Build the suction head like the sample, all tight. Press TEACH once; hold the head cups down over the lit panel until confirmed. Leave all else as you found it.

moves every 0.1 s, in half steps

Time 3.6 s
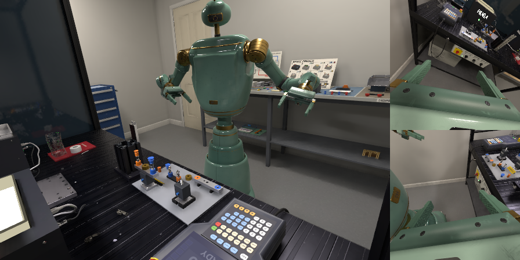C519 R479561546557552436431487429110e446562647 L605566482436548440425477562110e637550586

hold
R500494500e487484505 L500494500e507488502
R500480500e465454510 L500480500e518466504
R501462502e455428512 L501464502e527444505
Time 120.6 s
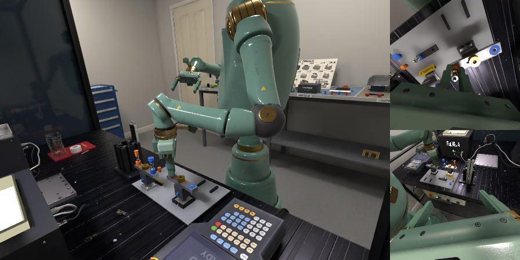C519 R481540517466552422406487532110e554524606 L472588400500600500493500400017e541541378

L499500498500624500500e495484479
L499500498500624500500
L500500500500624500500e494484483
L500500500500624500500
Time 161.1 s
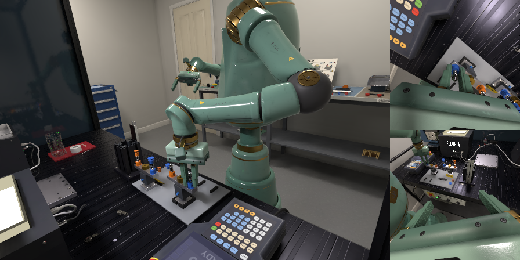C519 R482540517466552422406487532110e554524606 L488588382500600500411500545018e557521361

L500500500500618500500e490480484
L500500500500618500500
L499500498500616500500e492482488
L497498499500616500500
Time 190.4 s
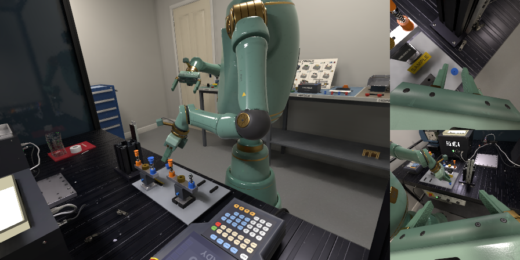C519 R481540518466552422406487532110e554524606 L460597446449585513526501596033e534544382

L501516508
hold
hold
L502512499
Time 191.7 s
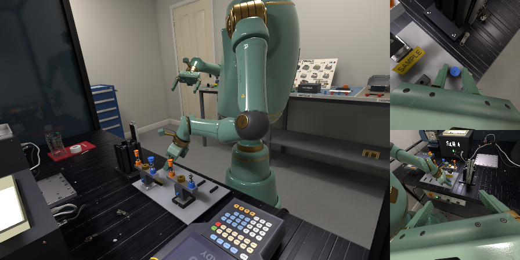C519 R481540517466552422406487532110e554524606 L460606447449585514527500596033e534545384

hold
hold
hold
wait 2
L500490500e504500501
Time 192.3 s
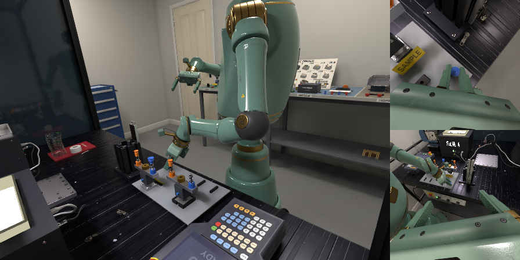C519 R481540517466552422406488532110e554524606 L460606447449585514527500596019e534545384

L501480497499498498500e506500500
L512470485502484495500e517500500
L524462466503468490500e532502501
L541456441502450487500
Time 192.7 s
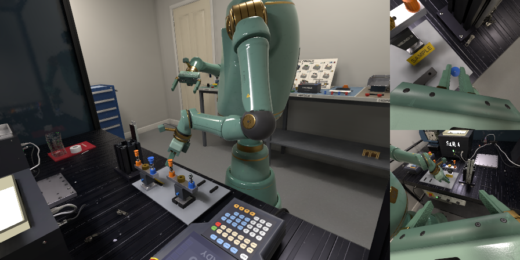C519 R481540517466552422406488532110e554524606 L464600442451587508512497599019e538545384

L552454420500434483500
L558452407499426485500
L556452402496424489500e577510537
L556450400495422491500e576512554
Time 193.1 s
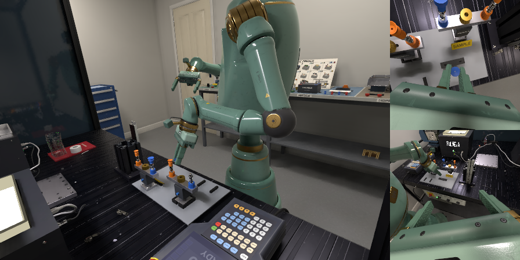C519 R481540517466552422406488532110e554524606 L475590423462591486461498592019e552546387

L555450398492420494500e570514564
L552450395489420500500e557514571
L550452395486422503500e544516578
L546454397485426505500
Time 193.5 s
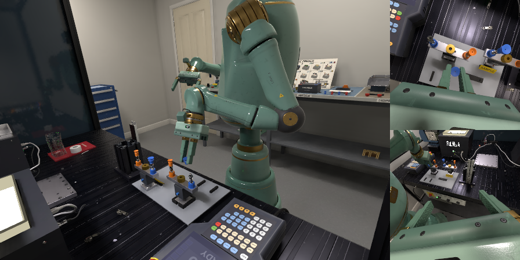C519 R482540517466552422406488532110e554524606 L484581404474590466422501563019e565548400

L540458403484432508500
L528472422486446509500
L514484444489464506500
L504494469492482503500
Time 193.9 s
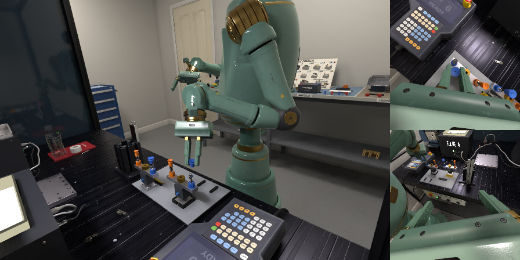C519 R481540517466552422406487532110e554524606 L490574387486585450404500527019e567550409

L500498489
hold
hold
L497500486
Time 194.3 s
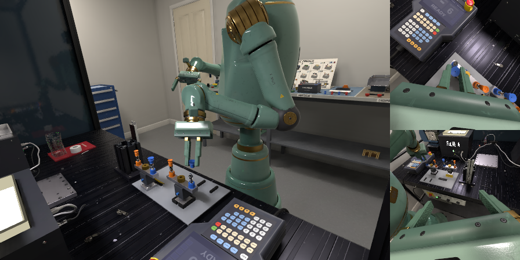C519 R481540517466552422406487532110e554524606 L490574386486585448404500526019e566550409

L493500475
L493504473
L494508477
L497512486501500502500
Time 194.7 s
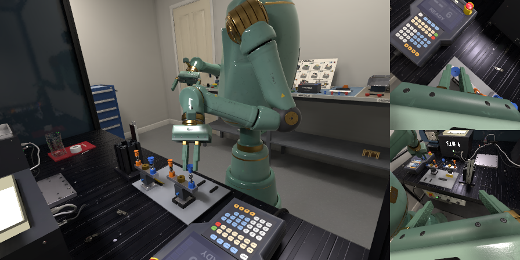C519 R481540517466552422406487532110e554524606 L488576381486585449404500526019e565550405

L499514496
L500514500
L500514500
L500516500
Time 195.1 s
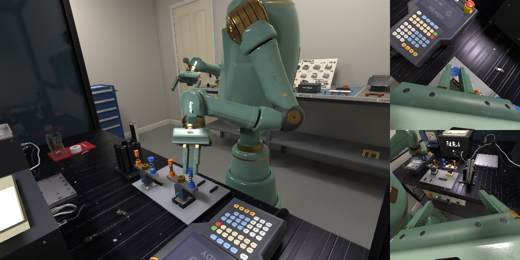C519 R482540518466552422406487532110e554524606 L488578381486584448404500526019e566549403

L500516500
L500512500
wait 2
L499506503
L499502503
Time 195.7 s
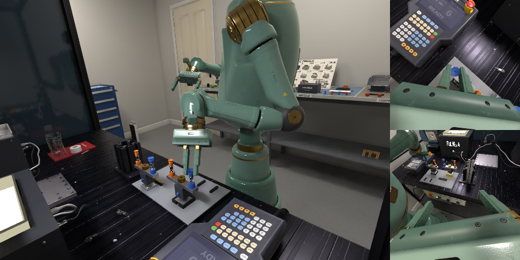C519 R482540518466552422406487532110e554524606 L488578381486584448403500526019e567548403

L500498500
L500494500
hold
hold
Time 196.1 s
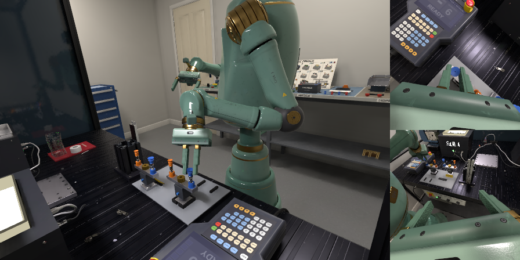C519 R481540517466552422406488532110e554524606 L488578381486585449404500527019e566549403

hold
L502496499499500498516
hold
L501498502500500500500
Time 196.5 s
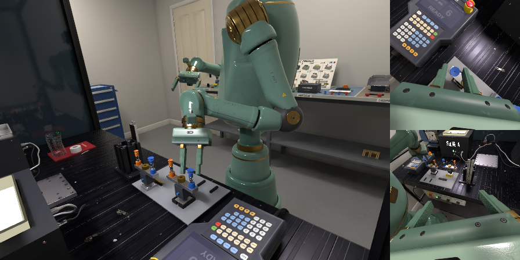C519 R481540517466552422406487532110e554524606 L488577381486585449404501526035e566549404

hold
L500494500
L500484500
L503468497
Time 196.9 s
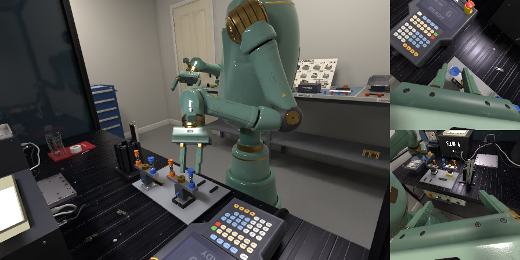C519 R481540517466552422406487532110e554524606 L488577381486585449404500526035e566549404

L507452491
L523462469499506496495
L545494435497516491500
L562524412491534482487
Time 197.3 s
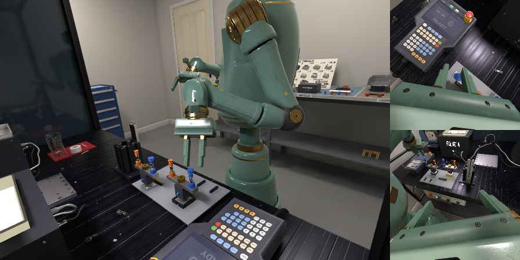C519 R481540518466552422406488532110e554524606 L493570374486585449405503531030e570547401

L567542406487554471500
L563552410485566463491
L558556418483568459500e542370398
L547552435485558465495e526416446
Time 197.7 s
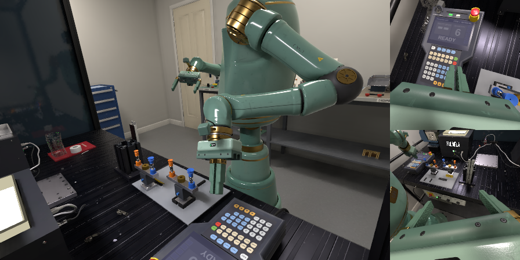C519 R482540517466552422406487532110e554524606 L506581356484583446430529566005e585520375

L531546457489542476500e514466486
L518532479493526486500e510492503
L508516493e504502505
hold
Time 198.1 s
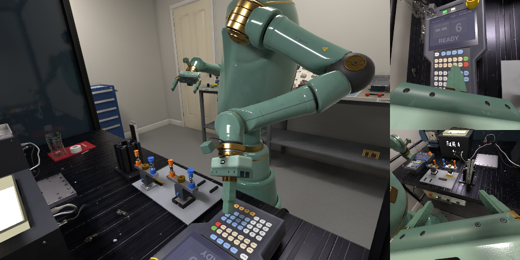C519 R482540517466552422406487532110e554524606 L510588350483582445450541576000e587516373

hold
hold
hold
L498512501
L498524501
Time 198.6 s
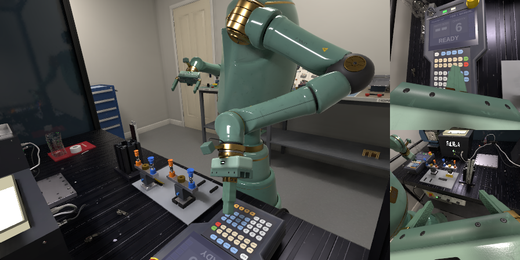C519 R482540517466552422406487532110e554524606 L510588350483582445450541576000e586516373

L498526501
L501522502
L501518502
L501516502
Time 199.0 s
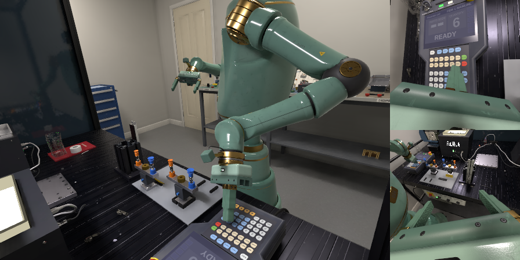C519 R481540517466552422406487532110e554524606 L510594350483582445450541576000e585518374

L500510500
hold
hold
L500502500
L500492500
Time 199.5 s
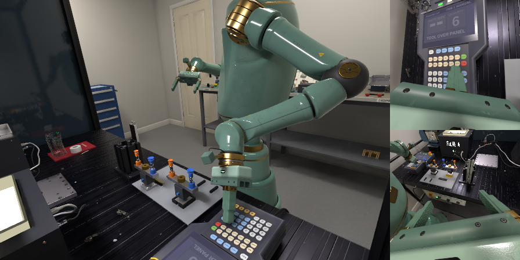C519 R482540517466552422406487532110e554524606 L510594350483582445450541576000e585519374

L500480500
L500464500
L500456500
L500468500
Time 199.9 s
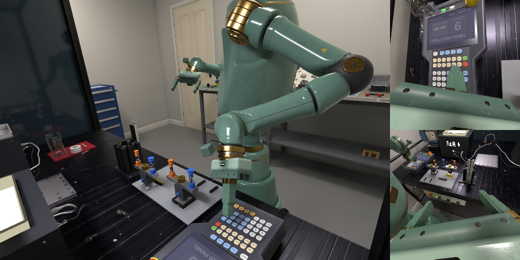C519 R481540517466552422406487532110e554524606 L510588350483582445450541576000e586516373

hold
hold
hold
L494490519498500507514
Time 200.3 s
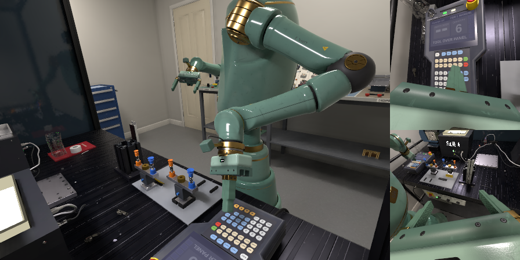C519 R481540517466552422406487532110e554524606 L510586350483582445450541576000e587515373

L489482542493498517518
L486482573489496529500e534536566
L483490597487496541514
L477500610485496548500
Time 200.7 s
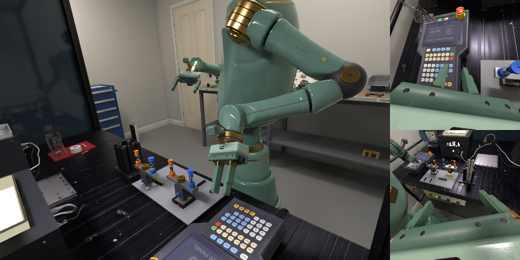C519 R482540517466552422406487532110e554524606 L507583366467571438439533572032e592521385

L470510613486498550513
L458520610488500551500
L451530607490500550512
L444536598492502549500
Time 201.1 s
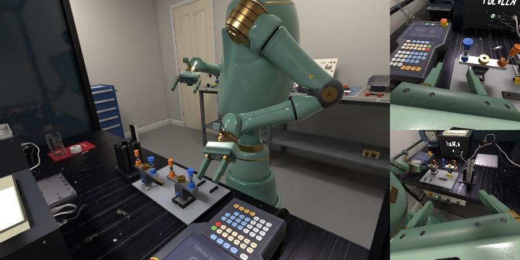C519 R482540517466553422406487532110e554524606 L500587386448553433429518568057e593532404

L442536586495504546505
L448530557496506536500
L459524527498506524500
L477514508500504513500
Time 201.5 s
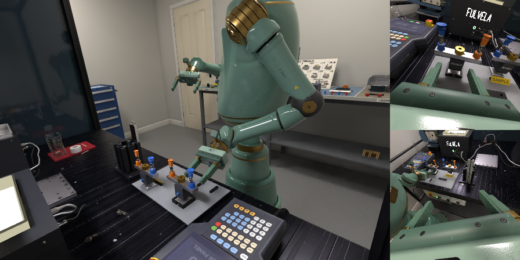C519 R481540517466552422406487532110e554524606 L488593398434534433429501570062e585541412

hold
L500500500
hold
L497500497
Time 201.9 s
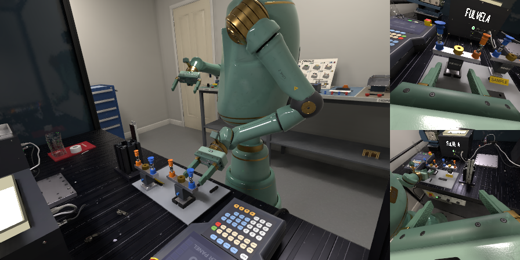C519 R482540517466552422406487532110e554524606 L488593399434534433429500570062e584541412

L487506488
L476512475500498500500
L469516466
L466516463
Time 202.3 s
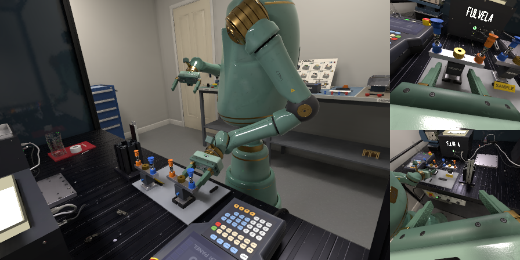C519 R481540517466552422406488532110e554524606 L483596393434534433429500570062e580543410

L469516466
L473514471
L484508484
L495502493
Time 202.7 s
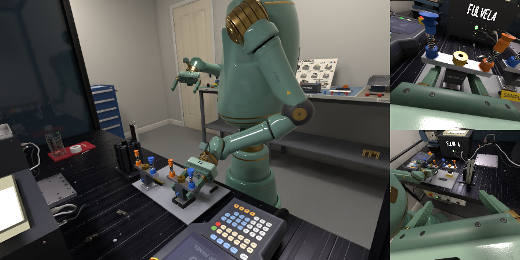C519 R481540517466552422406488532110e554524606 L478598389434534433429500570062e576546407

hold
L502500499500500500460
L500500500500500500460
L500500500500500500460
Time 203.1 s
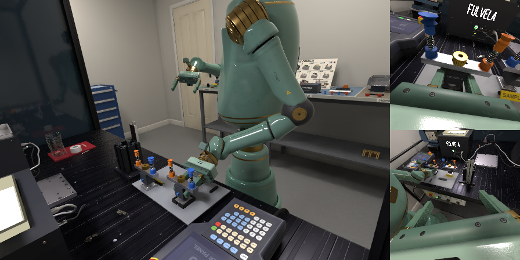C519 R481540518466552422406488532110e554524606 L478598389434534433429500570040e575546407

L502500499500498500490
L502500499500498500490
L502500499500500500490
hold
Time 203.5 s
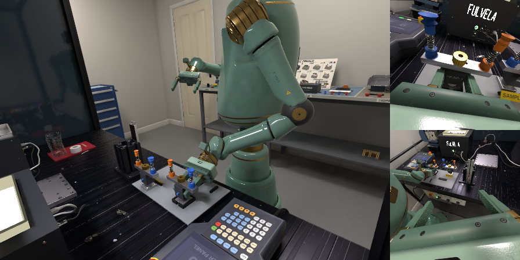C519 R481540518466552422406488532110e554524606 L478598389434534433429500570040e575546407

hold
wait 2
L502492499
L502484499
L502474499
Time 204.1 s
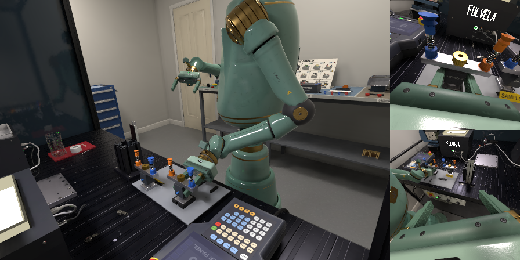C519 R481540517466552422406488532110e554524606 L478597389434535433429499570040e576545407

L499466498501498502500
L488452489508494516500
L469438479519488536500
L447422464532484554500e486506490
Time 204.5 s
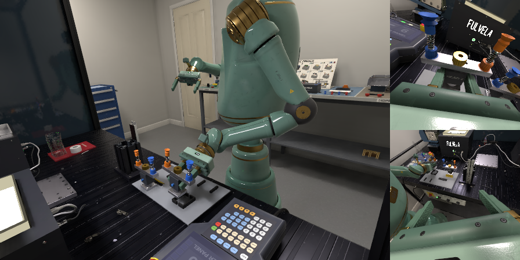C519 R481540517466552422406487532110e554524606 L474587385433530432426481565040e577545407

L430410453540482566500
L419406446547484572500
L416406443548486574500
L415408441549490574500
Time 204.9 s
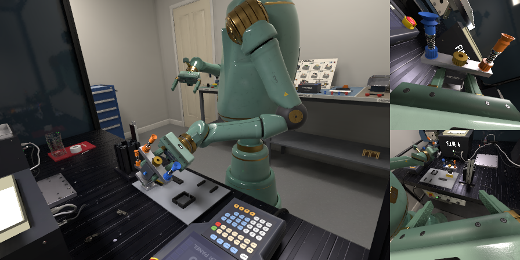C519 R481540517466552422406487532110e554524606 L459570375428519433440433544040e570548405

L414410442550492576500
L414412442552494575500
L413414440551498573500
L413414440551502573500e412512491
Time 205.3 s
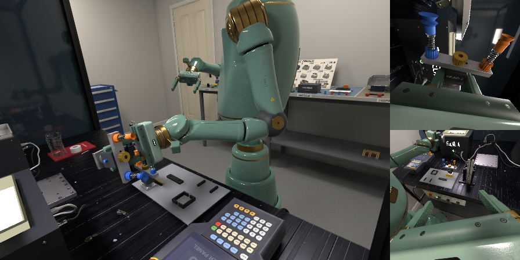C519 R481540517466552422406487532110e554524606 L441552363425505434485402511040e555552405

L413416440553504572500
L410418438555506572500
L408420439554510570500
L408422439554514570500
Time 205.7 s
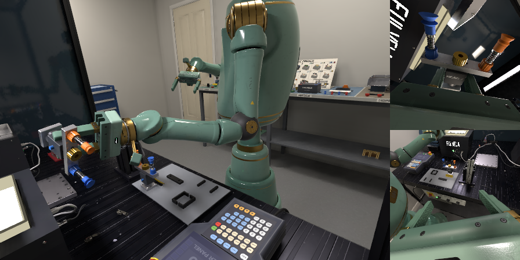C519 R481540517466552422406487532110e554524606 L420533348423489438539414467040e533553405

L410424437554516570500
L408428437556520567500
L406434438555524565500
L403442437554526564500
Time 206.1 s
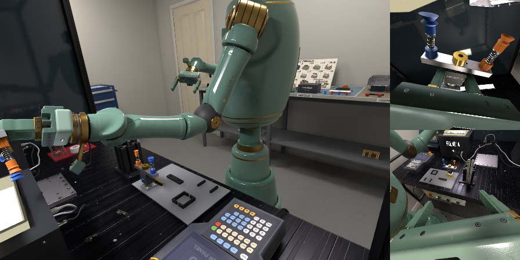C519 R481540517466552422406487532110e554524606 L401519334422475442563460433040e505546408

L405454440553526560500
L422472453542522547500
L446490468528516532500
L473498484514508516500
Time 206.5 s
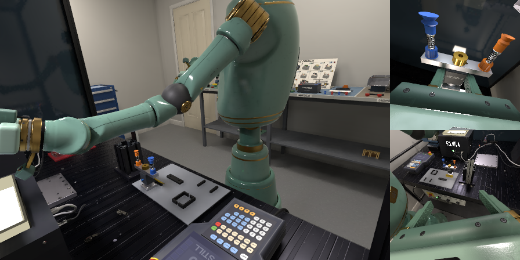C519 R481540517466552422406488532110e554524606 L386515325424466445559499419040e483527403

hold
hold
hold
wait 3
L501494502
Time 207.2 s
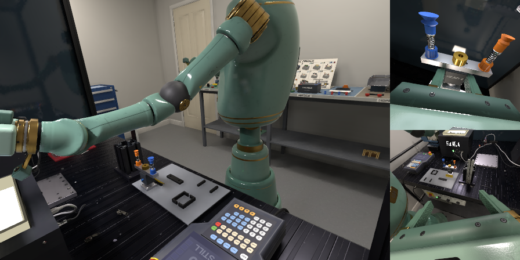C519 R481540517466552422406488532110e554524606 L386515325423466445558499419040e482525402

L501494502501500502500
hold
hold
hold
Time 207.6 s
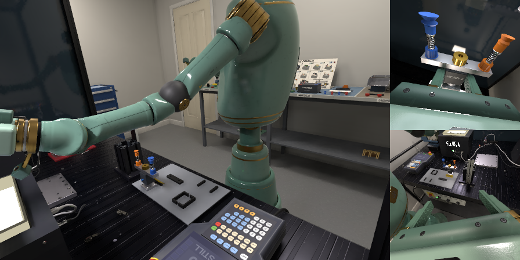C519 R481540517466552422406488532110e554524606 L386515325424466445558500419040e482525402

hold
hold
hold
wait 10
L522496515490494489500
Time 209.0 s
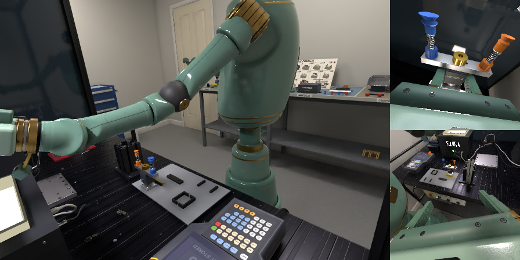C519 R481540517466552422406488532110e554524606 L386515325424466445559499419040e482525402

L547498530476488475500
L575514550461480456500
L593528558451476445500
L601544564444474437500
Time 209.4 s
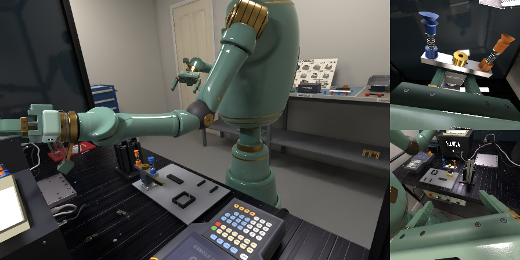C519 R481540517466552422406488532110e554524606 L401520336422477441562457434040e500542408

L600552566441476436500
L598562567442480433500e647538465
L595566566444484431500
L593570565443486429500
